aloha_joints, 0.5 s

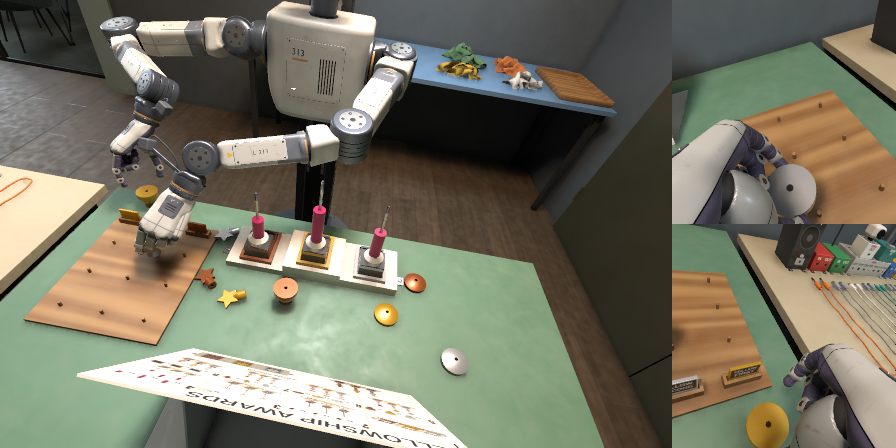R joints 24 83 -34 133 40 -77 102, 460 -369 870, 18 18 -97, 71 -70 0, 46, tips 15 5 124, 15 88 125, 7 43 74, -10 40 66, -21 39 60. L joints 79 -12 -91 56 47 -51 90, 634 -254 850, 0 -45 -89, -100 0 0, 30, tips 15 -15 124, 15 -76 125, 6 -44 69, -10 -40 61, -21 -40 55. Torso joints 615. Base. Camera 1067 156 1417, -72 -2 -69, -14 98 12
[1.371, -0.204, -1.588, 0.974, 0.828, -0.898, 1.570, 0.32, 0.015, -0.015, 0.124, 0.015, -0.076, 0.125, 0.006, -0.044, 0.069, -0.010, -0.040, 0.061, -0.021, -0.040, 0.055, 0.420, 1.440, -0.591, 2.323, 0.697, -1.351, 1.777, 0.48, 0.015, 0.005, 0.124, 0.015, 0.088, 0.125, 0.007, 0.043, 0.074, -0.010, 0.040, 0.066, -0.021, 0.039, 0.060, 0.615, 0.000, 0.000, 0.000]

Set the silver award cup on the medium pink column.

[1.463, 0.118, -1.541, 1.352, 0.866, -1.025, 1.623, 0.16, 0.015, -0.028, 0.122, 0.016, -0.065, 0.123, 0.006, -0.044, 0.064, -0.010, -0.041, 0.057, -0.021, -0.041, 0.051, 0.422, 1.442, -0.589, 2.324, 0.700, -1.352, 1.776, 0.48, 0.015, 0.005, 0.124, 0.015, 0.088, 0.125, 0.007, 0.043, 0.073, -0.010, 0.040, 0.066, -0.021, 0.039, 0.060, 0.614, 0.000, 0.000, 0.000]
